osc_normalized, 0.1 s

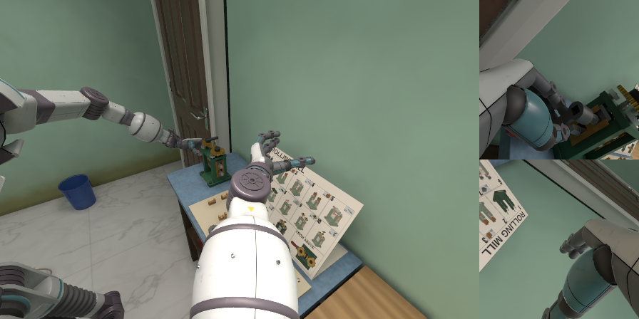R 728 -199 397, 100 -5 0, 5 100 1, 119, tips 21 -14 152, 30 130 154, 6 130 154. L 705 405 79, -3 -99 -16, -100 3 1, 12, tips 21 -40 153, 34 -72 155, 10 -73 154. Camera 311 -566 721, 46 70 -56, 83 -55 -1

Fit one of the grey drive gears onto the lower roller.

[-0.006, 0.153, -0.092, 0.167, 0.179, -0.026, -1.00, 0.000, 0.000, 0.000, 0.000, 0.000, 0.000, 0.000, 0.000, 0.000, 0.000, 0.000, 0.000, 0.000, 0.000, 0.000, 0.99, 0.000, 0.000, 0.000, 0.000, 0.000, 0.000, 0.000, 0.000, 0.000]
